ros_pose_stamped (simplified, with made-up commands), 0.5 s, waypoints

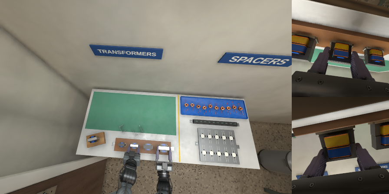R 191 -116 866, 99 -7 -15, 7 100 0, 67. L 199 76 850, 64 -5 -77, 7 100 0, 50. Base. Head 0 69. Camera 216 0 1734, 36 0 -93, 0 -100 0
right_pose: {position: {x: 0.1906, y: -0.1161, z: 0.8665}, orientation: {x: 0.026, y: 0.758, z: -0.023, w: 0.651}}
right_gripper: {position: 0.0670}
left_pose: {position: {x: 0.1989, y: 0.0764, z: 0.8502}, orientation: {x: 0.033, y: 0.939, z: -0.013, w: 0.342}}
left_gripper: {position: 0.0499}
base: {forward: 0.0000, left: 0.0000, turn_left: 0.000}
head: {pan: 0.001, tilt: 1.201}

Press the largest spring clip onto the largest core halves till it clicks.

right_pose: {position: {x: 0.1907, y: -0.1152, z: 0.8707}, orientation: {x: 0.026, y: 0.766, z: -0.021, w: 0.642}}
right_gripper: {position: 0.0570}
left_pose: {position: {x: 0.1988, y: 0.0767, z: 0.8478}, orientation: {x: 0.035, y: 0.941, z: -0.013, w: 0.337}}
left_gripper: {position: 0.0401}
base: {forward: 0.0002, left: 0.0000, turn_left: 0.000}
